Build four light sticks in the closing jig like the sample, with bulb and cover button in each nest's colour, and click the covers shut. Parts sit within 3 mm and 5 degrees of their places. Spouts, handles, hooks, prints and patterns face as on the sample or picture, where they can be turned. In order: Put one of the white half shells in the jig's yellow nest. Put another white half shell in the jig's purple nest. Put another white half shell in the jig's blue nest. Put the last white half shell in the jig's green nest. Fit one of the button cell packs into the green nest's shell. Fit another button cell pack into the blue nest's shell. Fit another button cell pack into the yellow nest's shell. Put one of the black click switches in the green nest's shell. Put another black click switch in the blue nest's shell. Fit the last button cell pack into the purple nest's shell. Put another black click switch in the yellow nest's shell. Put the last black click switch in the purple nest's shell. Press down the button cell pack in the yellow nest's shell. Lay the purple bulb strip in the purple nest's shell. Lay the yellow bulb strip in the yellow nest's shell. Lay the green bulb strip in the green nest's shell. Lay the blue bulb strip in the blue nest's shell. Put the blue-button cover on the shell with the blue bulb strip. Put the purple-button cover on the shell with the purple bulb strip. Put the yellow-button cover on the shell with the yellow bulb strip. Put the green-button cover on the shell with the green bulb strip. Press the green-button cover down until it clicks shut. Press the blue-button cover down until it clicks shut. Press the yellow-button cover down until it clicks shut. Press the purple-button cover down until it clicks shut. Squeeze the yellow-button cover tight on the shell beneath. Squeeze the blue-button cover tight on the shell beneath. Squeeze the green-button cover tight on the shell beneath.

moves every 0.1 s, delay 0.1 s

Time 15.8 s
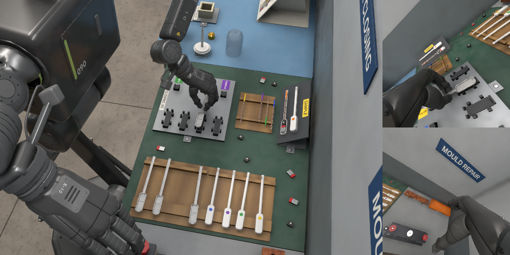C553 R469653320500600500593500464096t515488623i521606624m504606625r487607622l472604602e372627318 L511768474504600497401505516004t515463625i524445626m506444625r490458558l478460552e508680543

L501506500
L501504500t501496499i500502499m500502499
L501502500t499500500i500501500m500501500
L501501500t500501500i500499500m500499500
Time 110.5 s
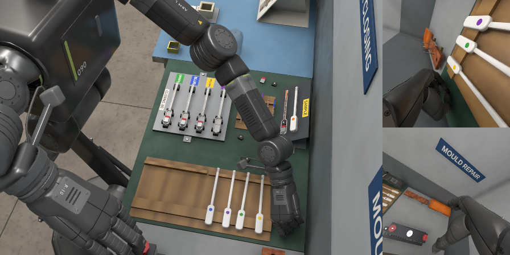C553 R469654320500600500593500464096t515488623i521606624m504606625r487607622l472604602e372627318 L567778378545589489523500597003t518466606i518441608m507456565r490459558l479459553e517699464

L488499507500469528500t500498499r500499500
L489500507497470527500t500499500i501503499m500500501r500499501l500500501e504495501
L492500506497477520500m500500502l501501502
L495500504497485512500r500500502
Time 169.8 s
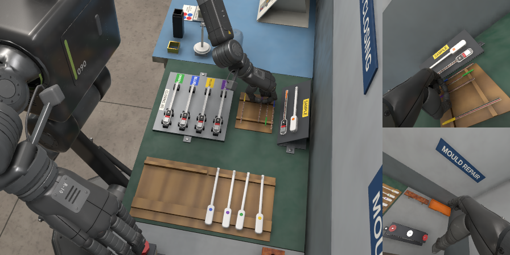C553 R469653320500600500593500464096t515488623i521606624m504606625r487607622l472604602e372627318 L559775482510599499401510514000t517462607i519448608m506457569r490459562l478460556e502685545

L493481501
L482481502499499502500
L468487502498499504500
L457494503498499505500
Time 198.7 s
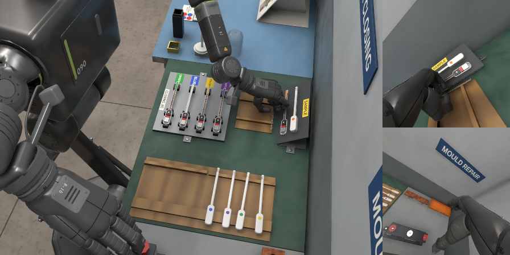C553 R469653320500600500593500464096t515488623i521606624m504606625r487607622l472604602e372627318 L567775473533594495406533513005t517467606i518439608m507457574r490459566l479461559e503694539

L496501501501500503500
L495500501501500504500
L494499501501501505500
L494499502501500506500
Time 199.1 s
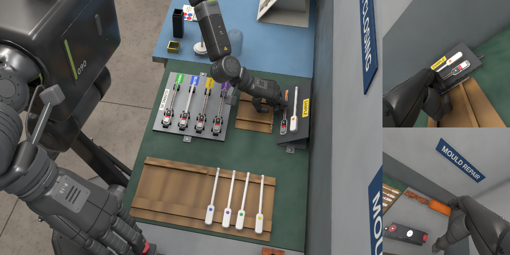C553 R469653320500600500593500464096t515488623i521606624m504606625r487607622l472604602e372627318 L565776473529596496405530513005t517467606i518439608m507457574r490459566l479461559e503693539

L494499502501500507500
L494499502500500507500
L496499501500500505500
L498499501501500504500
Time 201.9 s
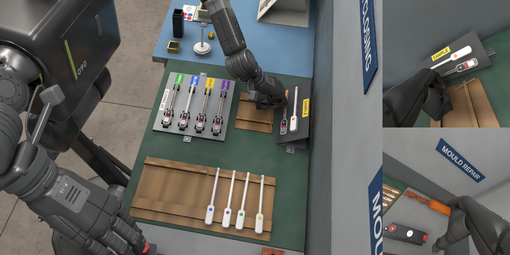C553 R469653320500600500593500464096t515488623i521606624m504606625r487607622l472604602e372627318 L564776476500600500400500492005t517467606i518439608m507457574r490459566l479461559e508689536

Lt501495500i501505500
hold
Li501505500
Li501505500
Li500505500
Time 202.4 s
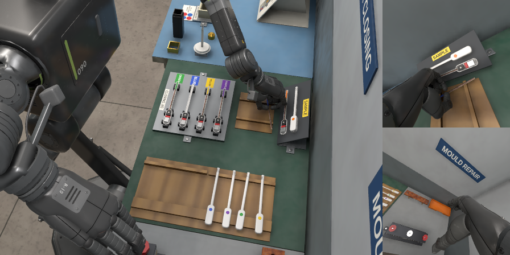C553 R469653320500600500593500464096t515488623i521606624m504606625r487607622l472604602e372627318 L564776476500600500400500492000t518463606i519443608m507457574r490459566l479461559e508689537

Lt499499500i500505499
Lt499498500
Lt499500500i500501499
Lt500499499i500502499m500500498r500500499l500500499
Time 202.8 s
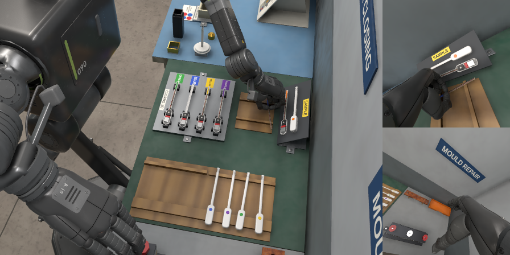C553 R469653320500600500593500464096t515488623i521606624m504606625r487607622l472604602e372627318 L564776476500600500400500492000t517462607i519447608m507457574r490459566l479461559e508689537

Lm500500497r500500497l500500498
Lt501498499i501503499l500500497
Lm500500497r500500497
Ll501499498
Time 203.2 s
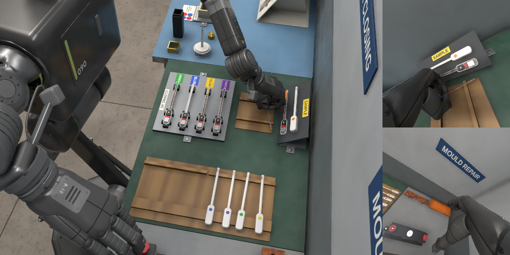C553 R469653320500600500593500464096t515488623i521606624m504606625r487607622l472604602e372627318 L564776476500600500400500492000t517463606i519448608m507457571r490459563l478461557e508689537

Li500502499
hold
hold
L500498500
L500495500
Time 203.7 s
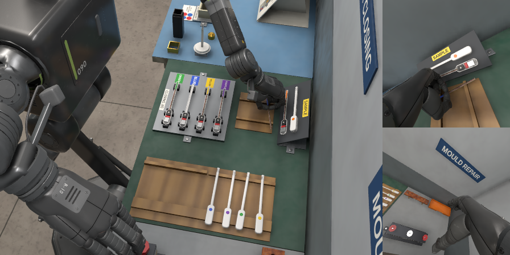C553 R469653320500600500593500464096t515488623i521606624m504606625r487607622l472604602e372627318 L564776476500600500400500492000t518463606i519448608m507457570r490459562l479460556e508689537

L499487501
L495481502500501500500
L484479504500502500500
L471483507499503500500
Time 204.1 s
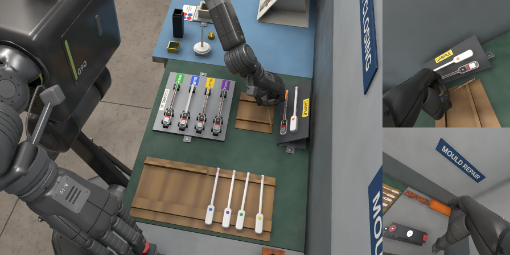C553 R469653320500600500593500464096t515488623i521606624m504606625r487607622l472604602e372627318 L563771476500600500400500492000t518463607i519448608m507457569r490459562l479460556e508687539

L458489510499503500500
L449494512499504501500
L445498512498505501500e481486522
L445499513498505501500e482485520
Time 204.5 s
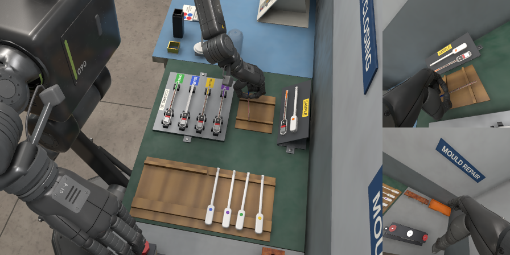C553 R469653320500600500593500464096t515488623i521606624m504606625r487607622l472604602e372627318 L545766480500600498400500497000t518463607i519448608m507457569r490459562l479460556e502682547

L445500513498504500500
L445501513499504501500
L448502512499505501500
L451503511498505501500
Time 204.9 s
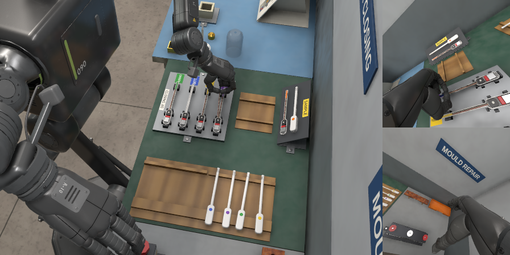C553 R469653320500600500593500464096t515488623i521606624m504606625r487607622l472604602e372627318 L525766485500600496400500503000t518463607i519448608m507457569r490459562l479460556e494677555

L458505510498504501500
L465507508499504501500
L476507506499504500500
L484506504
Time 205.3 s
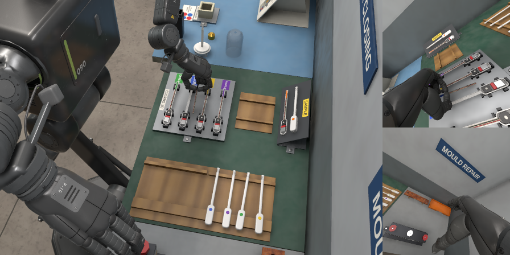C553 R469653320500600500593500464096t515488623i521606624m504606625r487607622l472604602e372627318 L507768489499600494400499509000t518463607i519448608m507457569r490459562l479460556e489675559

L491504503499501501500
L496502501500501501500
hold
hold
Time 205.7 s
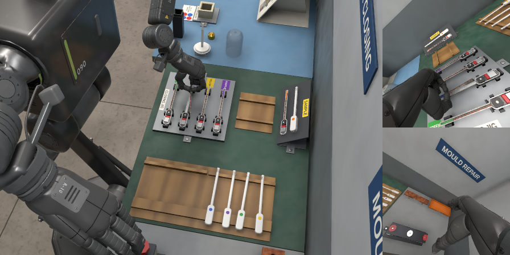C553 R469653320500600500593500464096t515488623i521606624m504606625r487607622l472604602e372627318 L502770490498600493401499512000t518463607i519448608m507457569r490459562l479460556e488675559

hold
L500503496504504499500
L500506493508507498500
L500507494507504499500
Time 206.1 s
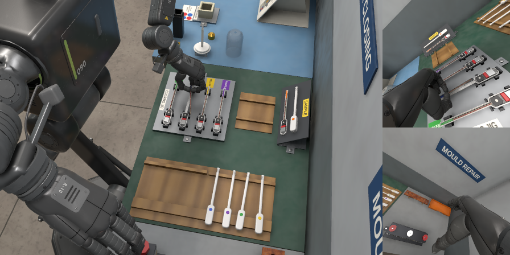C553 R469653320500600500593500464096t515488623i521606624m504606625r487607622l472604602e372627318 L502770489499600496401500515000t518463607i519448608m507457569r490459562l479460556e488675559

L501505498505500499500
L500503500504497499500
L500502500504497499500
L500501500504497500500e505507494
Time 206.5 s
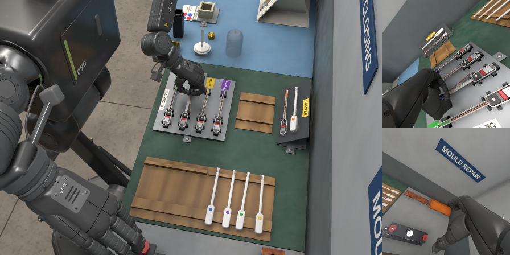C553 R469653320500600500593500464096t515488623i521606624m504606625r487607622l472604602e372627318 L502772489501600504401500515000t518463607i519448608m507457569r490459562l479460556e489681556

L501501500503498500500
L502501499t500496498m500500499
L501502500500500500500
L501501500499500500500
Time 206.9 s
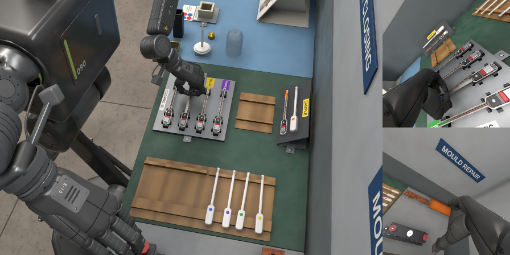C553 R469653320500600500593500464096t515488623i521606624m504606625r487607622l472604602e372627318 L502773489501600507401500513000t518463607i519448608m507457569r490459562l479460556e490683555

L501501501498500500500t500498499i500501500
L501501500t500499500i500501500
Lt500501500i500499500
Lt500502500
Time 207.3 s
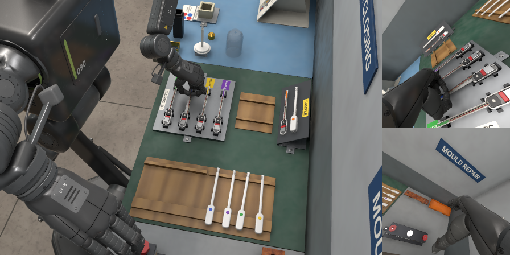C553 R469653320500600500593500464096t515488623i521606624m504606625r487607622l472604602e372627318 L502773489501600505401501513000t518463606i519448608m507457569r490459562l479460556e490682555

Lt500503500i500498500
Lt500503500i499497500
Lt500505500i499496500
hold
Lt500502500i500497500m500500501
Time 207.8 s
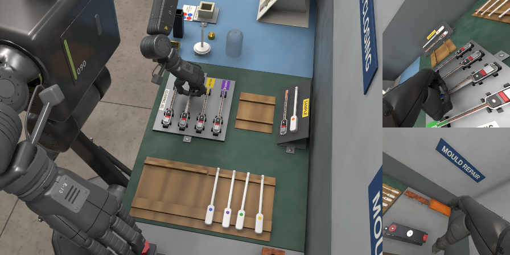C553 R469653320500600500593500464096t515488623i521606624m504606625r487607622l472604602e372627318 L502773489501600505401501513001t518466606i519445608m507457569r490459562l479460556e490683555

Lt500499501i500497500m500500502r500500502l500500502
Lt500497500l500501502
Lm499500504r500500502l500501503
Lr500500502l500500502
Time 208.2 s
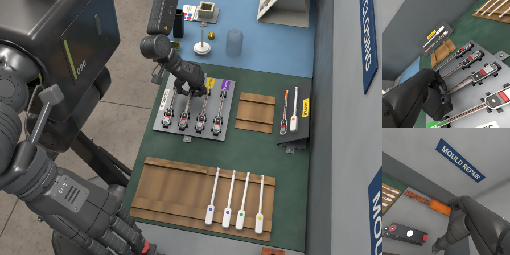C553 R469653320500600500593500464096t515488623i521606624m504606625r487607622l472604602e372627318 L502773489501600505401501513004t518468607i518441608m507457570r490459563l479460557e490683555

Lm500500503r500500502l500500502
hold
hold
L501498500t500502500i500498499
L501497500
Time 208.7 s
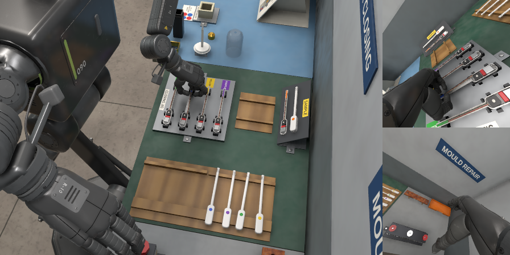C553 R469653320500600500593500464096t515488623i521606624m504606625r487607622l472604602e372627318 L502773489501600505401501513002t518466606i518440608m507457574r490459566l478461560e490683555

L501497501497497501500
L501499502494494501500
hold
L501501501
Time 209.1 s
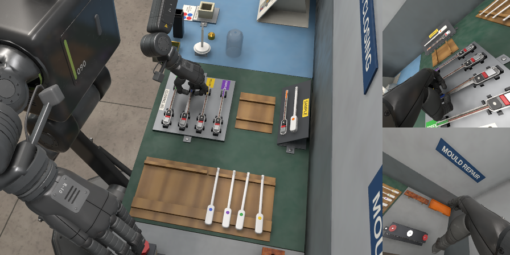C553 R469653320500600500593500464096t515488623i521606624m504606625r487607622l472604602e372627318 L502773489500600500400500508005t518468606i518438607m507457574r490459566l478461560e490681556

hold
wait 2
Lt500495500i500504500
L501500499
Li500504500
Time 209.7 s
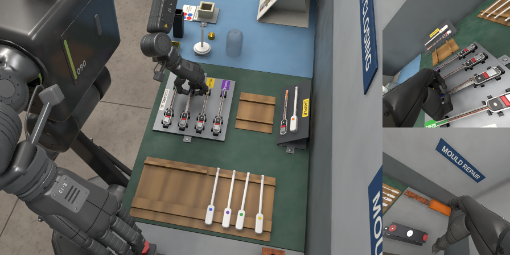C553 R469653320500600500593500464096t515488623i521606624m504606625r487607622l472604602e372627318 L502773489500600500400500507004t518467606i518439607m507457574r490459566l478461560e489681556

L501500500i500504500
Li501504500
Lt500499500i501504500
Lt500498500i501504500
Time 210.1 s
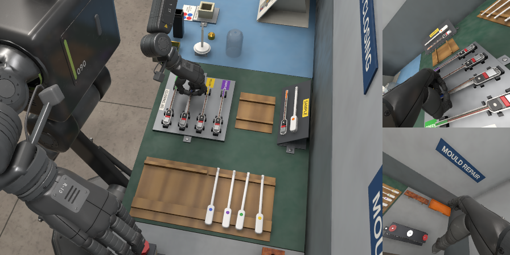C553 R469653320500600500593500464096t515488623i521606624m504606625r487607622l472604602e372627318 L502773489500600500400500507000t518463606i519444608m507457574r490459566l478461560e489681556

Lt500497500i500504500
Lt500496500
Lt500499499i500502499m500500499l500500499
Lm500500498r500500498l501500498
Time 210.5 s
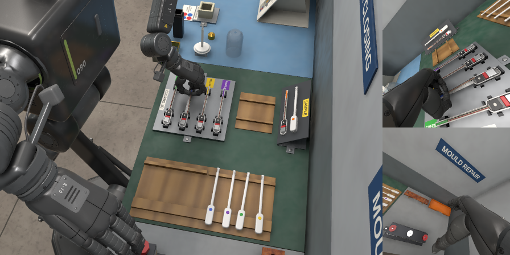C553 R469653320500600500593500464096t515488623i521606624m504606625r487607622l472604602e372627318 L502773489500600500400500508000t517462607i519447609m507457574r490459566l478461560e489681556

Lm500500497r500500497l501500497
Lm500500497
Lm500500497r500499498l500499498
hold
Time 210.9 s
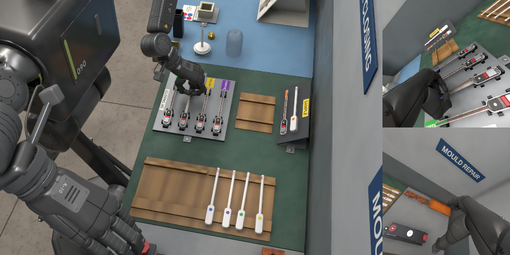C553 R469653320500600500593500464096t515488623i521606624m504606625r487607622l472604602e372627318 L502773489500600500400500507000t517462606i519447608m507457570r490459563l479461556e489681556

L501499500
L501498500
L501497500
L501496500499500500500
L501496502496502501500
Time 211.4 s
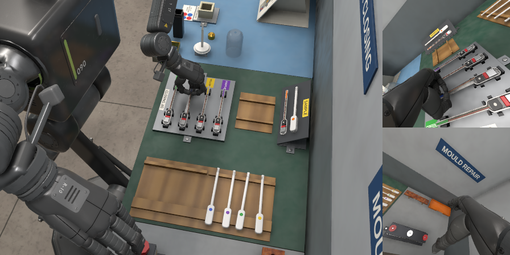C553 R469653320500600500593500464096t515488623i521606624m504606625r487607622l472604602e372627318 L502773489500600500400500507000t517462606i519447608m507457569r490459562l479460556e489681556

L501497504493504502500
L501498504
L501498502498502500500
L501498500499501500500
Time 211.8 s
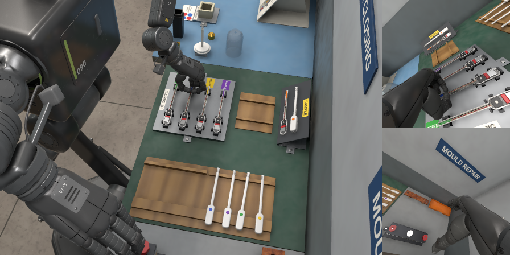C553 R469653320500600500593500464096t515488623i521606624m504606625r487607622l472604602e372627318 L502771490499600494401499511000t517462606i519447608m507457569r490459562l479460556e488676558

hold
hold
L500501499
L500502499501499500500
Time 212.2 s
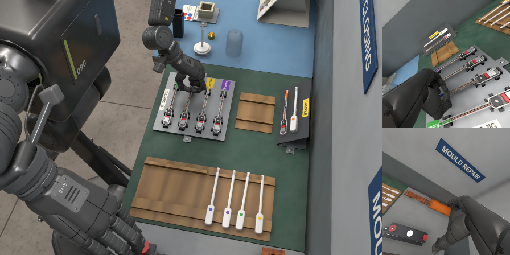C553 R469653320500600500593500464096t515488623i521606624m504606625r487607622l472604602e372627318 L502771490498600493401499512000t517462606i519447608m507457569r490459562l479460556e488675559

L500504499
L500504500502498500500
L500503500503497499500
L501501500504497499500
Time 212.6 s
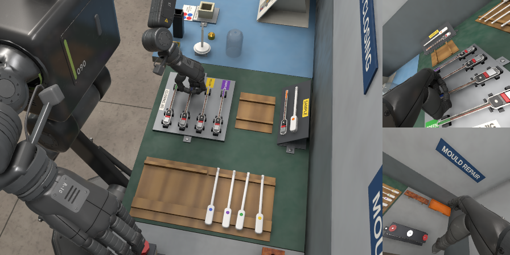C553 R469653320500600500593500464096t515488623i521606624m504606625r487607622l472604602e372627318 L502772490499600494401499510000t517462606i519447608m507457569r490459562l479460556e488677558

L501501499504497499500
L501501499503498500500
hold
L501501500
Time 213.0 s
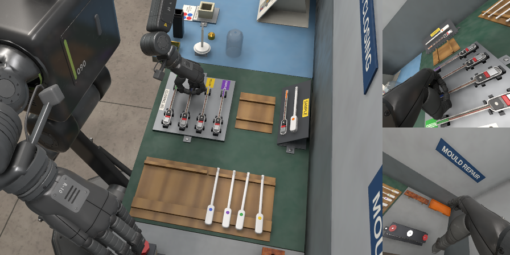C553 R469653320500600500593500464096t515488623i521606624m504606625r487607622l472604602e372627318 L502773490500600499400500506000t517462606i519447608m507457569r490459562l479460556e489681556

L501501500499500500500
L501501500498500500500r500500499
Lt500499500i500501500r500500499
Lt500501500i500499500r500500501
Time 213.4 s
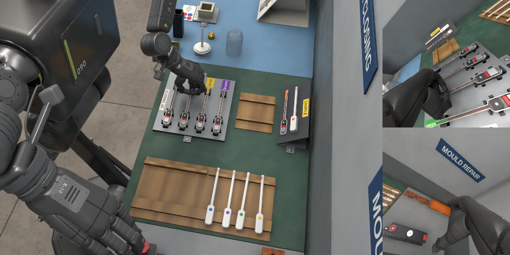C553 R469653320500600500593500464096t515488623i521606624m504606625r487607622l472604602e372627318 L502773490500600499400500506000t517462606i519447608m507457569r490459562l479460556e489681556

Li500498500r500500501
Lt500503500i500497500
Lt500503500i499497500
Lt500505500i499496500
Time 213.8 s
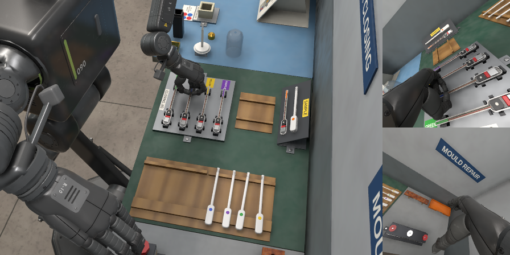C553 R469653320500600500593500464096t515488623i521606624m504606625r487607622l472604602e372627318 L502773490500600498400500506000t517463606i519446608m507457569r490459562l479460556e489680556

hold
Lt500501500i500497500m500500502r500500502l500500502
Lt500499500i500498500
Lt500498500m500501503
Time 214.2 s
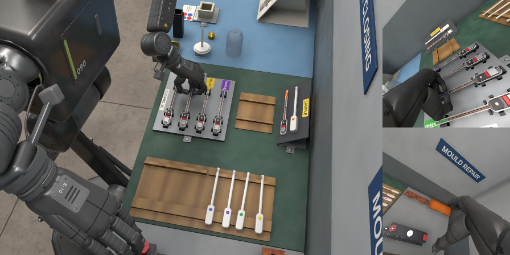C553 R469653320500600500593500464096t515488623i521606624m504606625r487607622l472604602e372627318 L502773490500600498400500506003t517467606i518441608m507457570r490459563l479460557e489680556

Lm499500503r500500502l500500501
hold
Lr500501501
Lm500499501r500501501l500501501
hold
L501498500
L501495500l501500501
L499492498
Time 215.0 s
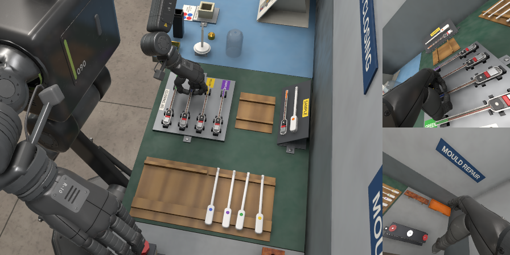C553 R469653320500600500593500464096t515488623i521606624m504606625r487607622l472604602e372627318 L502773490500600498400500506003t517466606i518440608m506456574r490460566l478461559e489680557

L496490495500501500500
L488491486500502500500t500506501i499494500
L479495475501504500500t500507501
L472498467501506501500
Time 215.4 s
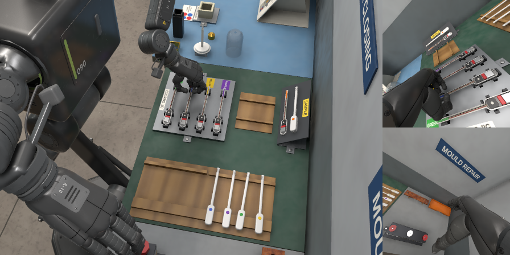C553 R469653320500600500593500464096t515488623i521606624m504606625r487607622l472604602e372627318 L500770487500600498400500508004t517467606i518439608m506456574r490460566l479461560e489680557

L471500465501507500500t500502500e502536479
L475500469501506500500
L480500475501505500500
L487500484501504500500
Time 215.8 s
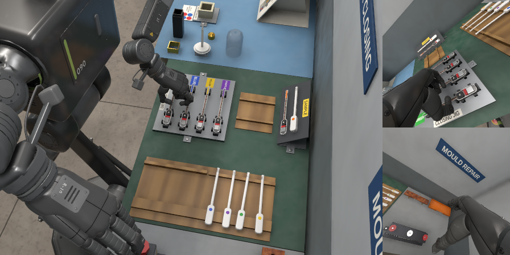C553 R469653320500600500593500464096t515488623i521606624m504606625r487607622l472604602e372627318 L489769474500600499401500516012t517472607i518434608m506456574r490460566l479461560e489694549

L493500492
L498500497
hold
hold
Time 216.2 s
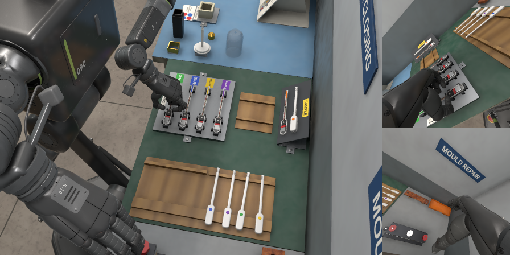C553 R469653320500600500593500464096t515488623i521606624m504606625r487607622l472604602e372627318 L485769470501600500402500519012t517472607i518434608m506456574r490460566l479461560e488699546

hold
L501501501
L501504501
L501506500
L501507500
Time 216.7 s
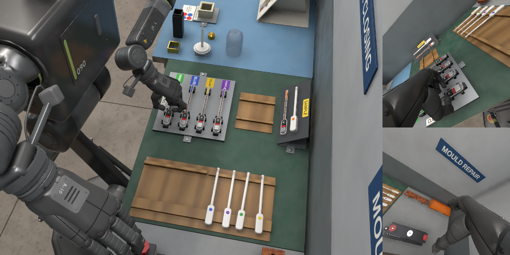C553 R469653320500600500593500464096t515488623i521606624m504606625r487607622l472604602e372627318 L485771470500600500402500519012t517472607i518434608m506456574r490460566l479461560e488699546

L501505500
L501504500
hold
hold
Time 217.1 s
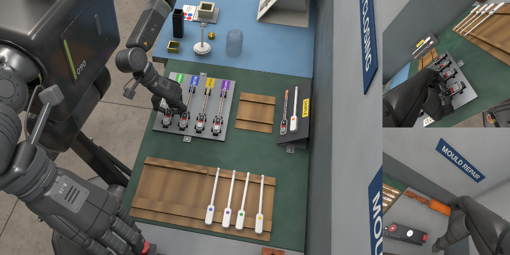C553 R469653320500600500593500464096t515488623i521606624m504606625r487607622l472604602e372627318 L485773470500600500402500519012t517472607i518434608m506456574r490460566l479461560e488700545

hold
Lt500495500i500505500
hold
Li500505500
Li501505500
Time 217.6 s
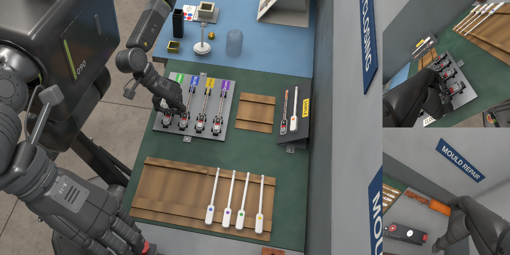C553 R469653320500600500593500464096t515488623i521606624m504606625r487607622l472604602e372627318 L485773470500600500402500519007t517469607i518437608m506456574r490460566l479461560e488700545

Lt500499500i501505500
Lt500498500i501506500
Lt500497500i500506500
Lt500497499i500506499
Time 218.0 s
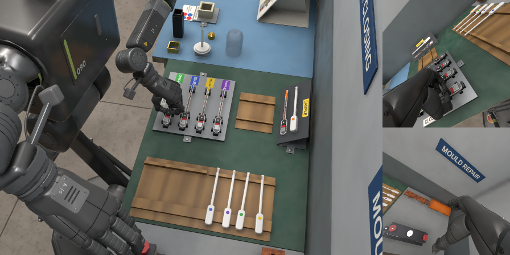C553 R469653320500600500593500464096t515488623i521606624m504606625r487607622l472604602e372627318 L485773470500600500402500519001t517466607i519444609m506456574r490460566l479461560e488700545

Lt500497499i500500499
Lt500501499i500502498
Lt501499498i501504498m500500499r500500499l500500499
Lt501498498i501505498m500500497r500500497l500500497
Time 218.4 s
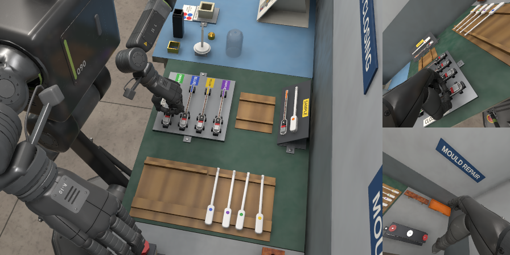C553 R469653320500600500593500464096t515488623i521606624m504606625r487607622l472604602e372627318 L485773470500600500402500519000t517464606i519445608m506456574r490460566l479461560e488700545

L501500500m500500497
Lt500500501i500499501m500500502r500500501l500500501
Lt500499500i500501500m500500502r500500502l500500502
Lt500497499i500503498m500500499r500499499l500500499
